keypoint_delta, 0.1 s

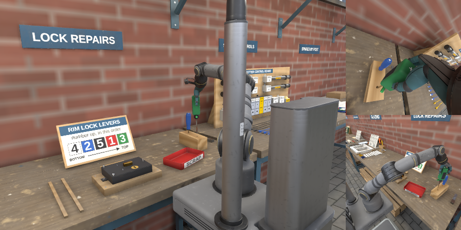R 128 205 1319, -6 100 -1, 6 2 100, 37, tips 13 13 105, 20 62 106, 6 63 105. Base. Camera 1352, -1 20 98, 100 3 0

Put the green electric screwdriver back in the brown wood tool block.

R506505506500500517499499486t501518497i499492498m499491497 B500500500
